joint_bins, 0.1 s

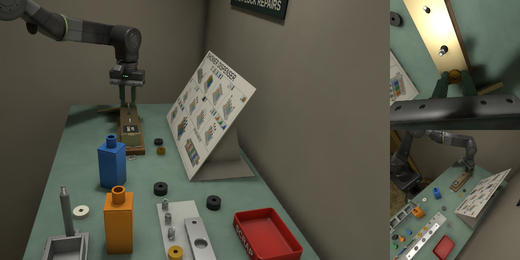R joints -42 55 47 0 79 149, 595 401 84, 0 0 -100, -96 29 0, 25. Torso joints 409. Camera 551 -613 498, 25 86 -45, 97 -24 8

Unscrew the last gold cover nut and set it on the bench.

128 128 128 128 128 114 0 128
